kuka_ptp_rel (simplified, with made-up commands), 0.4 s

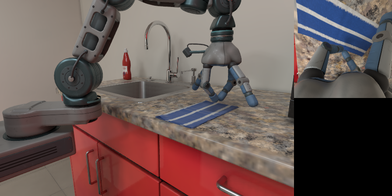R joints 40 6 21 85 -1 74 -23, 481 -399 961, 0 0 -100, 93 -38 0, 0, tips 0 -10 155, 120 0 142, 0 7 153, -119 0 142. Torso joints 524. Camera -50 -664 1096, 65 72 -23, 74 -68 -3

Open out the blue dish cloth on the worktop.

PTP_REL {A1 3.25, A2 -2.27, A3 -1.63, A4 2.23, A5 1.33, A6 -0.64, A7 -17.43}
GRIP(13.0)
